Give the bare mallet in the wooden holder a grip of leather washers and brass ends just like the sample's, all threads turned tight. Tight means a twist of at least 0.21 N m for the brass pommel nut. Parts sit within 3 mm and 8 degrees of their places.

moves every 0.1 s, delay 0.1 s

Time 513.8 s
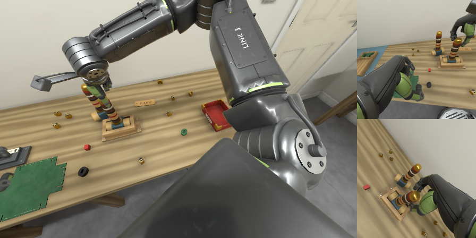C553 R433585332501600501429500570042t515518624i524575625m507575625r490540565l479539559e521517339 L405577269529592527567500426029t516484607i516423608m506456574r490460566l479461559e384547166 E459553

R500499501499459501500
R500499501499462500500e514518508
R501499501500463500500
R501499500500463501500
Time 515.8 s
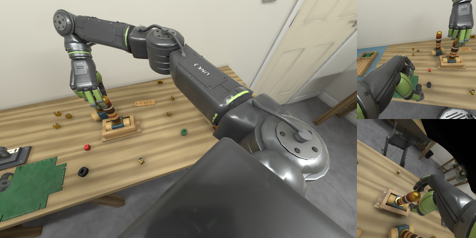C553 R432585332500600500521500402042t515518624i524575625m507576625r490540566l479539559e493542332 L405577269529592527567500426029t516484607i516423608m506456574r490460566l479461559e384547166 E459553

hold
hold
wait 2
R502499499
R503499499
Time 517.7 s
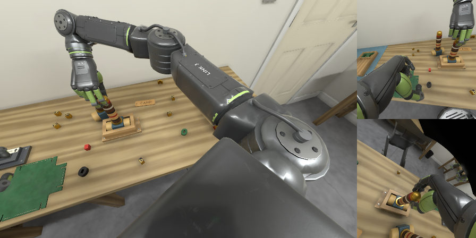C553 R433585333500600500521500402028t515526624i524568625m507570625r490540566l479539559e493542333 L405577269529592527567500426029t516484607i516423608m506456574r490460566l479461559e384547166 E459553

Rt501514496i499492498m499491497r500500497l500500497
Rt501516495i499490498m499491497l501500497
R502500500500513500500i499491498r500500497
R502499500501533500500t501515496i498491498m500492498r500500497l501501498
R502499501501546500500t502516496i498491498l501500498
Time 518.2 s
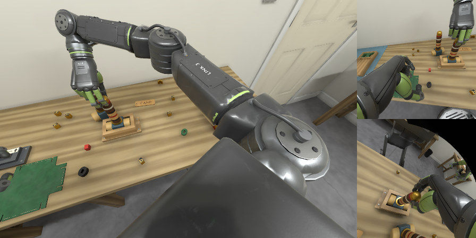C553 R433585333500600501513501401024t515528624i524566625m506568625r490540563l479539557e496542335 L405577269529592527567500426029t516484607i516423608m506456574r490460566l479461559e385547166 E459553

R502499501500550501500r500500497l500500498e551499523
R502500501500551501500t504518495i498489497m500490497l500500498
R501500501500551501500t505521493i498488496m500489496r500501497l500500498e547488512
R501500501500548501500t506522492m500488495l500501498
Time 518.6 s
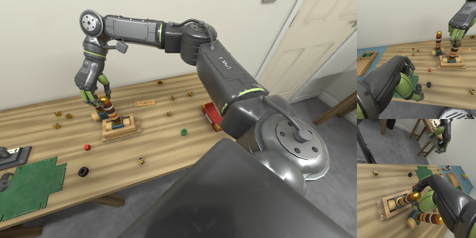C553 R433585333501600501444501417024t513528624i524566625m506569625r490540559l479540554e516542344 L405577269529592527567500426029t516484607i516423608m506456574r490460566l479461559e384547166 E459553

R502501502500545500500m499488496e530476501
R502501502500543500500r499501499l500501499
R502501502501540500500
R502501502501537500500
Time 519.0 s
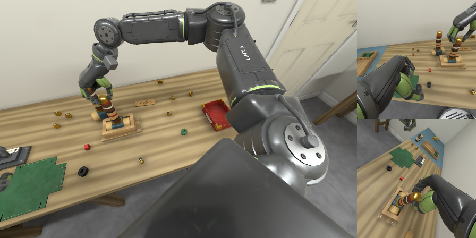C553 R433585333500600500404500471023t513529624i524566625m506568625r490541557l479541552e530532346 L405577269529592527567500426029t516484607i516423608m506456574r490460566l479461559e384547166 E459553

R502501501501537500500t506522493r500501499l500501499
R503502501500538499500e492479492
R503502502500538499500e487493496
R502502502501542499500
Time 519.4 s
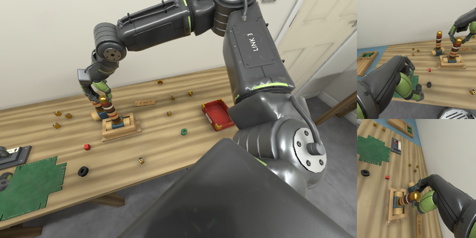C553 R433585332499600500403499525023t514529624i525565625m506568625r490542556l478542551e530521343 L405577270529592527567500426029t516484607i516423608m506456574r490460566l479461559e384547167 E459553

R503502502501547499500
R503501501501551499500
R502501501501552499500e455489482
R502501501500551499500
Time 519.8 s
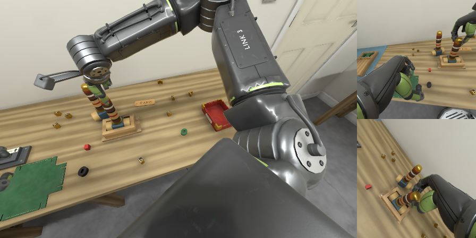C553 R433585333499600500440499580023t516528624i524566625m506566625r490542556l478542551e518518339 L405577270529592527567500426029t516484607i516423608m506456574r490460566l479461559e384547167 E459553

R503501500500550499500e456498479
R503501500501536499500
R503500500501516499500
hold
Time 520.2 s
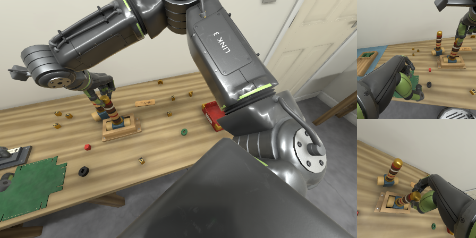C553 R433585333499600501503499600023t515528624i524565625m506567625r490542556l478542551e503516331 L405577270529592527567500426029t516484607i516423608m506456574r490460566l479461559e385547167 E459553

hold
hold
hold
Rt503517495i498492498m500494498
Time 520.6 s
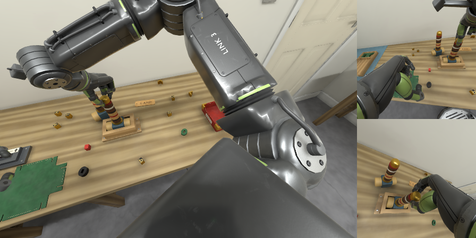C553 R433585332499600501506499600023t515528624i524565625m506566625r490542556l478542551e502516330 L405577270529592527567500426029t516484607i516423608m506456574r490460566l479461559e384547167 E459553

Rt501505499i499498499m500498499
Rt500499500i500501500m500501500
Rt500497500i500503500m500503500
Rt500495500i500505500m500506500
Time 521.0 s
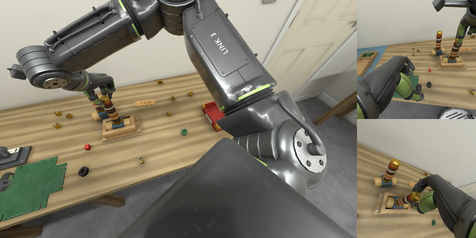C553 R433585333500600501507499600027t515525624i524567625m506567625r490542556l478542551e502516330 L405577270529592527567500426029t516484607i516423608m506456574r490460566l479461559e384547167 E459553

Rt500492500i500509500m500507500r500498503l500499501
Rt500493500i500506501r500498506l501498505
Rt500497500r500499505l500498504
R501499500500496500500r500500503l501499505
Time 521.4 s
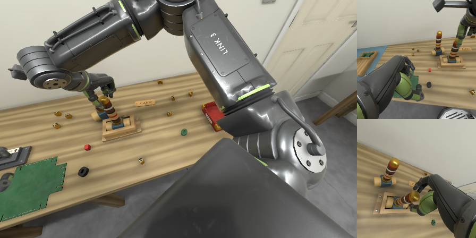C553 R433586333500600501507499600042t515517624i524575625m506575625r490540560l478540554e502517330 L405577269529592527567500426029t516484607i516423608m506456574r490460566l479461559e384547166 E459553

R501499500499479500500t500501500r500500502l501499504
R502499500499462500500r500500502l501499504
R502498501500455500500r500500502l500500502e537502517
R502499501500454500500r500500502
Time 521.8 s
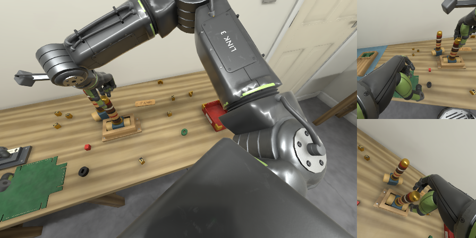C553 R433586333500600500468500595042t515518624i524575626m506575625r490540564l479539559e509517334 L405577269529592527567500426029t516484607i516423608m506456574r490460566l479461559e385547166 E459553

R502499500499454500500r500500502e538510516
R501499500499454500500
R501499500500456501500
R501499500500460501500e522515509
